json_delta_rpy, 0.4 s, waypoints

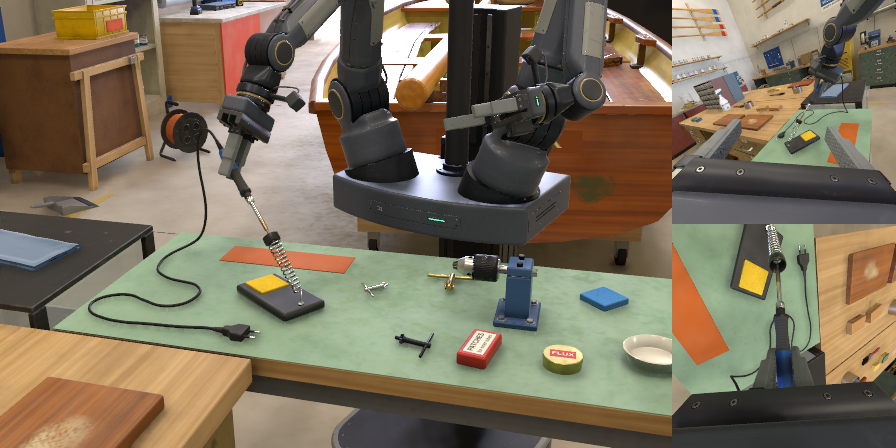R 554 -150 200, 54 -3 -84, 84 14 53, 18. L 336 190 288, 79 -61 -7, -59 -71 -38, 110. Camera 1545 761 596, -77 -53 -35, -56 83 -2

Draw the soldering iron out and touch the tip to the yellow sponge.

{"right": {"position": {"x": -8.8, "y": -25.8, "z": 23.1}, "rotation": {"roll": -0.9, "pitch": 0.5, "yaw": -0.1}, "grip": 0.00}, "left": {"position": {"x": 0.5, "y": 0.1, "z": -0.2}}}
